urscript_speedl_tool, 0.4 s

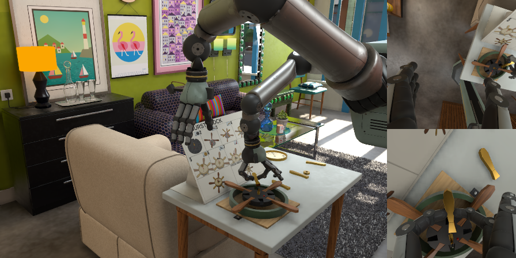R 249 574 1214, 17 98 6, 99 -17 0, 10, tips 0 -17 129, 23 97 134, 0 10 131, -23 91 138. L 9 290 932, 0 100 0, 56 0 83, 126, tips 0 76 145, 23 -74 147, 0 -74 147, -23 -74 147. Base. Camera 640, 0 29 96, 100 -1 0

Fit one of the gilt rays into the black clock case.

speedl(in_tool([-0.004, -0.009, 0.015, 0.00, -0.01, 0.04]), a=5) # right
rq_move(255) # right
set_thumb([0.000, 0.000, 0.000]) # right
set_index([0.000, 0.000, 0.000]) # right
set_middle([0.000, 0.000, 0.000]) # right
set_ring([0.000, 0.000, 0.000]) # right
speedl(in_tool([0.000, 0.001, 0.000, 0.00, 0.00, 0.00]), a=5) # left
rq_move(0) # left
set_thumb([0.000, 0.000, 0.000]) # left
set_index([0.000, 0.000, 0.000]) # left
set_middle([0.000, 0.000, 0.000]) # left
set_ring([0.000, 0.000, 0.000]) # left
set_base([0.000, 0.000, 0.000])
